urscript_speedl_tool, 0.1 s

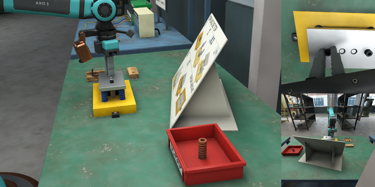R -131 368 1109, 0 100 -1, 38 -1 -92, 12. Camera 465, -2 38 92, 100 6 0

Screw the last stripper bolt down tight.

speedl(in_tool([-0.006, -0.001, 0.001, 0.07, 0.07, -1.96]), a=5)
rq_move(204)
